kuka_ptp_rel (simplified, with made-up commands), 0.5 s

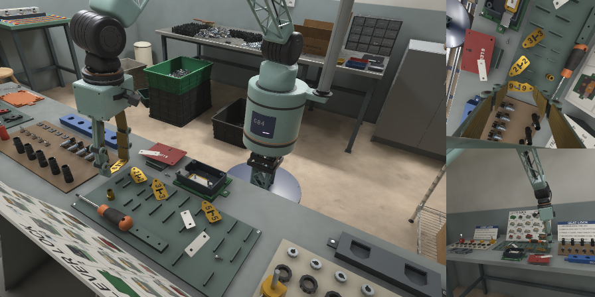R joints 9 42 93 -5 42 -109, 864 -148 913, 4 -7 -100, 97 24 2, 74. Torso joints 69. Base. Camera 1243 420 1386, -72 -41 -56, -52 85 5

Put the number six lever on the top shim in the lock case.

PTP_REL {A1 -3.34, A2 -2.39, A3 7.16, A4 -8.60, A5 -13.79, A6 -26.90}
GRIP(69.2)
